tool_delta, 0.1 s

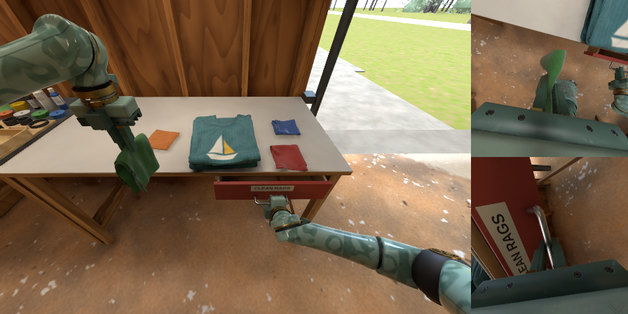R 145 594 365, 0 64 77, 1 77 -64, 12. L -272 267 327, 0 100 0, 100 0 1, 12. Base. Head 0 43. Camera 1307, 0 68 73, 100 0 0

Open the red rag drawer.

R500506491500500501488 L499500499500500500495 B500500500
